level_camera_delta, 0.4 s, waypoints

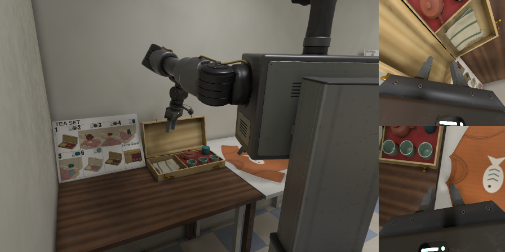R 286 500 1139, -36 87 34, 69 0 73, 36. L -94 412 1221, -22 97 14, -45 2 -89, 44. Base. Camera 619, 1 31 95, 100 -2 0

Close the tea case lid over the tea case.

R500500500 L520436535509553512500 B500500500
